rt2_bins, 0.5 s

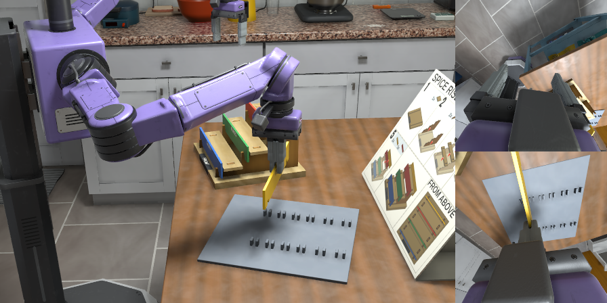R 403 -541 146, 1 0 -100, 79 -61 1, 4. L 584 193 241, 0 0 -100, 50 -87 0, 94. Base. Camera -86 -1545 689, 32 85 -41, 93 -36 -2

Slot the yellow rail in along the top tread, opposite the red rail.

0 168 203 153 128 128 132 255 128 128 128 128 128 128 0 128 128 128
